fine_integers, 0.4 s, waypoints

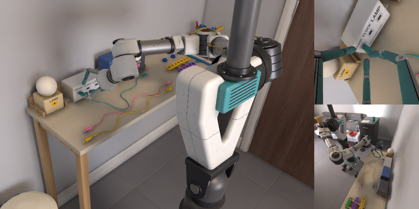R 650 -10 82, 73 8 -68, -67 -8 -74, 25, tips 0 -35 200, 9 5 200, -10 6 199. Base. Camera -318 578 831, 56 -59 -58, -68 -73 8
65042,-1010,8170,-18157,16201,-7125,2529,0,-3514,19971,934,525,19976,-984,551,19935,0,0,0

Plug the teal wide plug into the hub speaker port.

66398,-1153,6713,-18463,15741,-6903,2494,0,-3537,19967,929,509,19981,-994,568,19941,-1,-7,0
